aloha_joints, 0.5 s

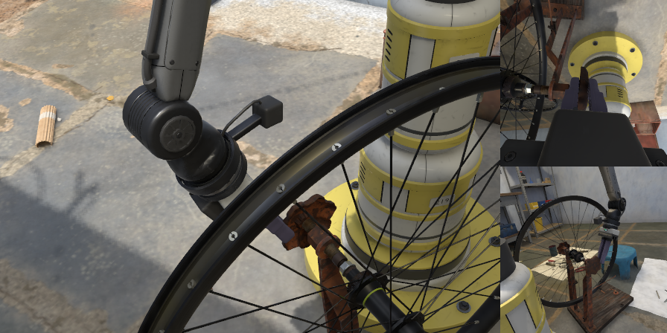R joints 56 98 12 45 9 52 8, 241 -305 441, -15 44 -89, -95 -33 -1, 12. Camera 662 -377 928, -74 8 -67, 18 98 -8
[0.978, 1.704, 0.216, 0.791, 0.159, 0.902, 0.132, 0.15]

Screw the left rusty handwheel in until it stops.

[0.987, 1.906, 0.086, 0.575, 0.149, 1.135, 0.147, 0.11]
